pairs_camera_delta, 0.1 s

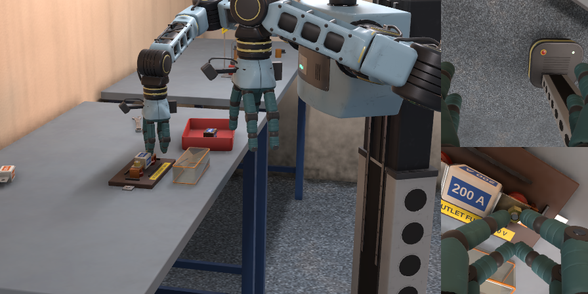R -163 4 1872, 0 95 30, -26 -29 92, 8, tips 18 -11 131, 19 13 131, -19 6 128, -19 -6 128. L 57 -26 1286, 0 95 30, -24 -29 93, 112, tips 19 66 131, 19 -66 131, -19 -66 131, -19 66 131. Base. Camera 1466, 0 -95 -30

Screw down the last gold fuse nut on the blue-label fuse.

R: position x=-1 y=+0 z=+0 rotation rx=+0.0 ry=-0.9 rz=-0.3 grip=-8 thumb thumb_x=+0 thumb_y=+1 thumb_z=+0 index index_x=+0 index_y=-1 index_z=-1 middle middle_x=+0 middle_y=+0 middle_z=+0 ring ring_x=+0 ring_y=+0 ring_z=+0 | L: position x=+0 y=+0 z=+0 | base forward=+0 left=+0 turn_left=+0.0
